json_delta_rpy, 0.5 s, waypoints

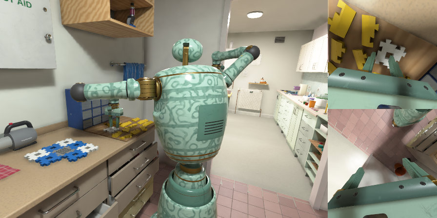R 327 -468 328, 0 0 -100, 0 100 0, 110. L 445 307 52, -1 1 -100, 72 70 0, 38. Base. Camera -662 593 445, 83 -50 -24, -51 -86 4

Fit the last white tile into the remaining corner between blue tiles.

{"right": {"position": {"x": -0.4, "y": 0.5, "z": 0.1}}, "left": {"position": {"x": 2.1, "y": -3.6, "z": -6.8}, "rotation": {"roll": -0.2, "pitch": -0.2, "yaw": -0.1}}, "base": {"forward": 0.0, "left": 0.1, "turn_left": 0.0}}
